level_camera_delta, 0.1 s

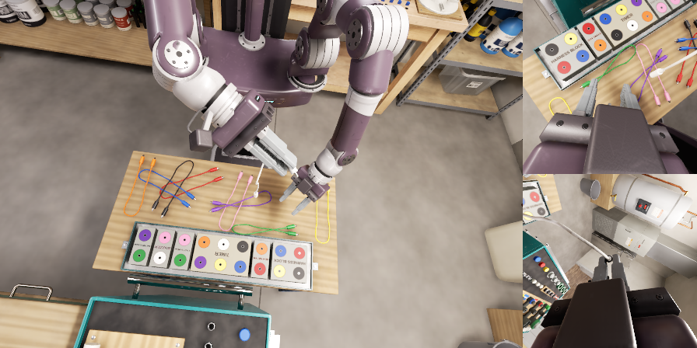R 82 385 199, 78 44 -45, 59 -76 28, 11. L 166 735 243, -45 79 -41, -65 2 76, 44. Base. Camera 873, 10 90 42, 99 -11 0

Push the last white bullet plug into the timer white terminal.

R499500500500500500489 L464504534502504495500 B500500500
